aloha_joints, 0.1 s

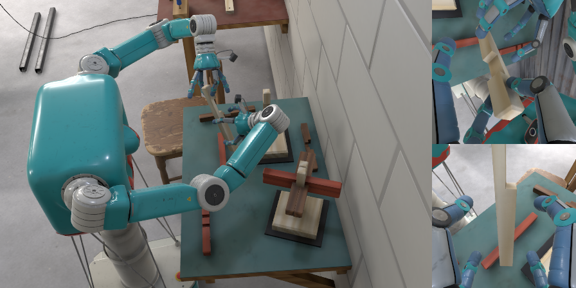R joints 73 6 -26 51 97 -104 64, 458 58 211, -55 61 -57, 77 9 -64, 95, tips 0 -55 124, 54 0 124, 0 54 124, -54 0 124. L joints 69 55 -34 107 -68 87 10, 415 129 305, -8 -60 -80, 54 -70 47, 17, tips 0 13 122, 75 0 122, 0 -17 122, -79 0 121. Torso joints 408. Base. Camera 307 -960 1252, 7 67 -74, 98 -19 -8
[1.208, 0.958, -0.588, 1.873, -1.194, 1.522, 0.179, 0.13, 0.000, 0.013, 0.122, 0.075, 0.000, 0.122, 0.000, -0.017, 0.122, -0.079, 0.000, 0.121, 1.267, 0.112, -0.456, 0.898, 1.689, -1.811, 1.122, 0.76, 0.000, -0.055, 0.124, 0.054, 0.000, 0.124, 0.000, 0.054, 0.124, -0.054, 0.000, 0.124, 0.408, 0.000, 0.000, 0.000]

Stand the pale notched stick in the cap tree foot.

[1.211, 0.955, -0.589, 1.871, -1.195, 1.521, 0.181, 0.01, 0.000, -0.015, 0.101, 0.075, 0.000, 0.122, 0.000, 0.021, 0.091, -0.078, 0.000, 0.121, 1.287, 0.210, -0.485, 0.998, 1.704, -1.816, 1.223, 0.83, 0.000, -0.059, 0.123, 0.059, 0.000, 0.123, 0.000, 0.059, 0.123, -0.059, 0.000, 0.123, 0.408, 0.000, 0.000, 0.000]
